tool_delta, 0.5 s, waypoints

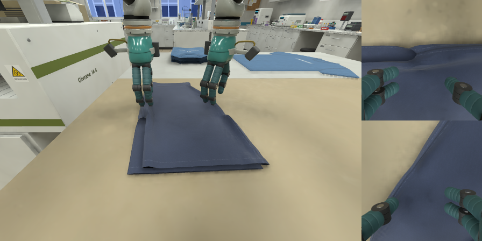R 102 176 381, 0 100 -1, -58 -1 -81, 60, tips 0 -39 145, 12 38 147, -12 38 146. L -94 175 372, 0 100 1, -4 -1 100, 60, tips 0 39 145, 12 -38 146, -12 -38 146. Base. Head 0 36. Camera 450, 0 58 81, 100 0 0

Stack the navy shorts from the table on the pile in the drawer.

R490497531500500431501t500500500i500501500m500500500 L487507531500500499501t500500500i500500500m500500500 E500500
